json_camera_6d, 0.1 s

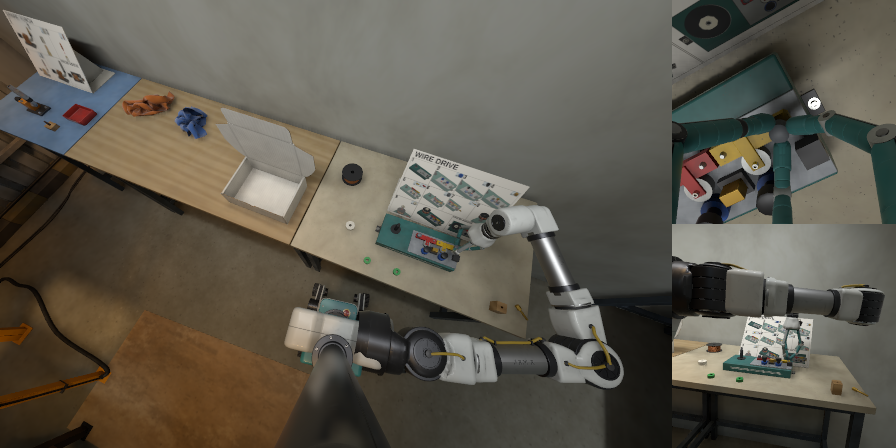R 491 95 902, 0 36 93, 16 92 -35, 12, tips 0 -15 199, 8 4 198, -12 5 199. Base. Camera 955, -1 -36 -93
{"arm": {"position": [0.491, 0.095, 0.902], "rotation": [0.986, -0.154, 0.057, 0.164, 0.921, -0.355], "gripper": 0.012, "thumb": [0.000, -0.015, 0.199], "index": [0.008, 0.004, 0.198], "middle": [-0.012, 0.005, 0.199]}, "base": [0.000, 0.000, 0.000]}

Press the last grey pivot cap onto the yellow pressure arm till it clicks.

{"arm": {"position": [0.491, 0.098, 0.909], "rotation": [0.986, -0.154, 0.056, 0.164, 0.921, -0.354], "gripper": 0.000, "thumb": [-0.001, -0.006, 0.196], "index": [0.001, -0.001, 0.194], "middle": [0.000, -0.003, 0.194]}, "base": [0.000, 0.000, 0.000]}
